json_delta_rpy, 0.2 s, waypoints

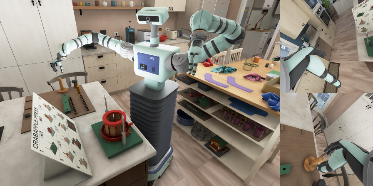R 453 -585 212, 0 1 -100, 38 -93 -1, 44, tips 12 11 105, 18 68 105, 4 68 105. L 311 390 423, 0 0 -100, -91 -42 0, 81, tips 13 10 103, 18 -89 104, 3 -90 105. Base. Camera 924 603 644, -68 -54 -49, -63 78 1

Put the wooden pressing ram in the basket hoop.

{"right": {"position": {"x": -5.4, "y": -36.8, "z": -23.2}, "rotation": {"roll": -0.6, "pitch": 0.3, "yaw": -8.6}, "thumb": {"thumb_x": -0.2, "thumb_y": -0.2, "thumb_z": 0.1}, "index": {"index_x": 0.0, "index_y": 0.2, "index_z": 0.0}, "middle": {"middle_x": 0.0, "middle_y": -0.4, "middle_z": 0.0}}, "left": {"position": {"x": 0.0, "y": -0.1, "z": 0.1}}, "base": {"forward": 0.0, "left": -0.2, "turn_left": 0.0}}
